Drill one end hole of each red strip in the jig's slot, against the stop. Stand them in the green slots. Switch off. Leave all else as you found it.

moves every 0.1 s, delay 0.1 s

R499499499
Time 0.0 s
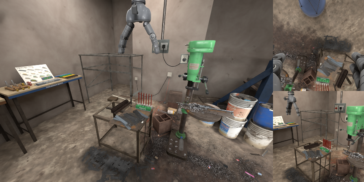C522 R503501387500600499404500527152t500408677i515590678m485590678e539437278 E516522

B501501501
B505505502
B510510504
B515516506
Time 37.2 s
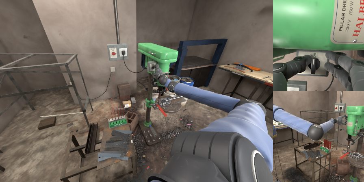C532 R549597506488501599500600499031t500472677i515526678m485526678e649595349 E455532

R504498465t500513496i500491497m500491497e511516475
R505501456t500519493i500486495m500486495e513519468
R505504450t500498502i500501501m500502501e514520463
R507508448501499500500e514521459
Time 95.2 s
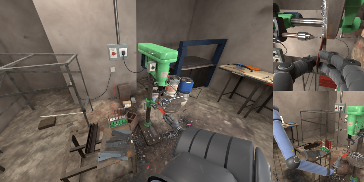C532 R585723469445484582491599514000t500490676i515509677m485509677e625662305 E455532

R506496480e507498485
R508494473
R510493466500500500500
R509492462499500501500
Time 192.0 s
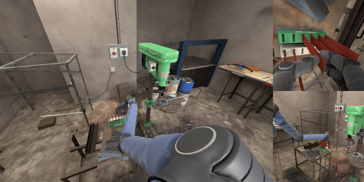C532 R448719476449586507420455460000t500490676i515512679m485513679e485662346 E455532

Rt500497500i500503499m500503499
Rt500494500i500506499m500505499
Rt500493501i500505499m500504499
Rt500495501i500503500m500502500
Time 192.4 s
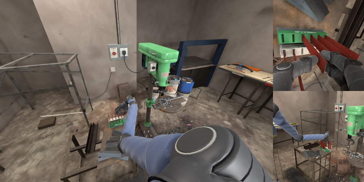C532 R448719476448585507420455460008t500485675i515516678m485516679e485662346 E455532

hold
Rm500499500
R500496499
R501492499
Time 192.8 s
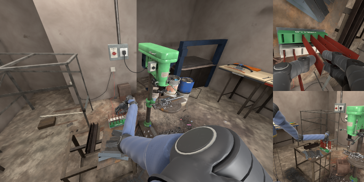C532 R448719476448585507420455460013t500482676i515518678m485517679e485662346 E455532

R501484499
R500476500500501499500
R500472501501501496500
R500472502503502492500
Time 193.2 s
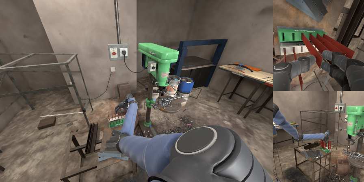C532 R448712476449586508419456461013t500482676i515518678m485517679e482660346 E455532

R499477504504503488500
R499481507505503485500
R499486510505504485500
R499491511505504485500
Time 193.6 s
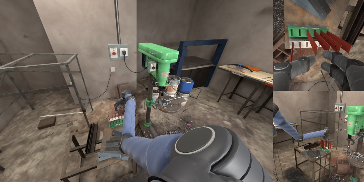C532 R448704480467593515411475462013t500482676i515518678m485517679e493665348 E455532

R499494513505504484500
R500494514506504484500
R500494514506503485500
R500495513506503485500
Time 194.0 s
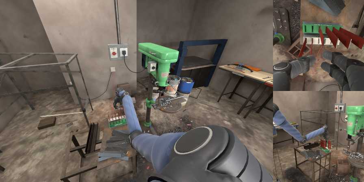C532 R448702486492597524406500467013t500482676i515518678m485517679e509662358 E455532

R499495513506504485500
R500495513505504485500
R500495512505503487500
R500496510504502489500
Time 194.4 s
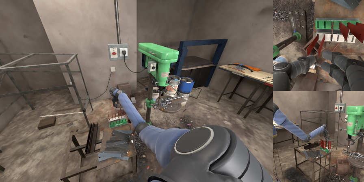C532 R448701492515594531407524473013t500482676i515518678m485517679e516653370 E455532

R501496506503502493500
hold
hold
hold
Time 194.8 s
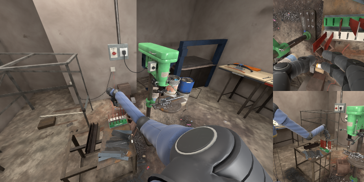C532 R449700495524591534409533476013t500482676i515518678m485517679e516649374 E455532

hold
hold
hold
R499498498
